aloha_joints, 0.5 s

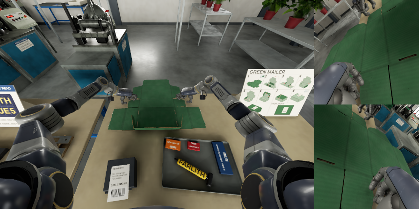R joints 32 66 -71 41 100 -67 -73, 632 -193 792, 3 7 -100, 36 93 7, 29, tips 16 16 107, 16 77 108, 6 43 74, -10 40 66, -22 39 59. L joints 37 75 -95 46 123 -56 -73, 623 200 791, 3 -7 -100, -40 91 -8, 29, tips 16 -17 107, 16 -78 107, 7 -43 74, -10 -40 66, -21 -39 60. Torso joints 520. Base. Head 0 50. Camera 112 0 1377, 64 0 -77, 0 -100 0
[0.643, 1.303, -1.666, 0.806, 2.153, -0.986, -1.273, 0.30, 0.016, -0.017, 0.107, 0.016, -0.078, 0.107, 0.007, -0.043, 0.074, -0.010, -0.040, 0.066, -0.021, -0.039, 0.060, 0.559, 1.160, -1.246, 0.717, 1.748, -1.170, -1.271, 0.30, 0.016, 0.016, 0.107, 0.016, 0.077, 0.108, 0.006, 0.043, 0.074, -0.010, 0.040, 0.066, -0.022, 0.039, 0.059, 0.520, 0.000, 0.000, 0.000, 0.001, 0.872]

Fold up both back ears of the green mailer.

[0.616, 1.276, -1.666, 0.781, 2.134, -0.968, -1.275, 0.30, 0.016, -0.017, 0.107, 0.016, -0.078, 0.107, 0.007, -0.043, 0.074, -0.010, -0.040, 0.066, -0.021, -0.039, 0.060, 0.533, 1.135, -1.240, 0.689, 1.737, -1.145, -1.288, 0.30, 0.015, 0.016, 0.107, 0.016, 0.077, 0.108, 0.006, 0.043, 0.075, -0.010, 0.040, 0.066, -0.021, 0.039, 0.059, 0.520, 0.000, 0.000, 0.000, 0.002, 0.871]
